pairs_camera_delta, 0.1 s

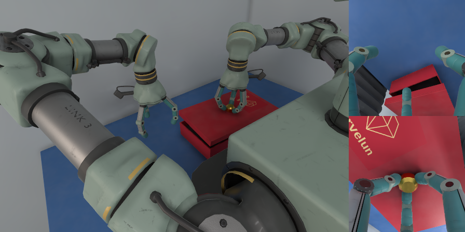R 201 -35 744, 3 79 62, -42 57 -71, 25, tips 0 -19 146, 19 12 146, -17 10 146. L -62 20 662, 10 81 58, -53 -45 72, 100, tips 0 58 147, 50 -29 147, -50 -29 147. Base. Camera 539, -9 -80 -59

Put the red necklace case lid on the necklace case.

R: position x=+0 y=+0 z=+2 rotation rx=-0.1 ry=-0.5 rz=-1.0 grip=-15 thumb thumb_x=+0 thumb_y=+21 thumb_z=-11 index index_x=-27 index_y=-15 index_z=-17 middle middle_x=+25 middle_y=-12 middle_z=-15 | L: position x=+0 y=+0 z=+0 grip=+1 thumb thumb_x=+0 thumb_y=+0 thumb_z=+0 index index_x=+1 index_y=+0 index_z=+0 middle middle_x=+0 middle_y=+0 middle_z=+0 | base forward=+0 left=+0 turn_left=+0.0
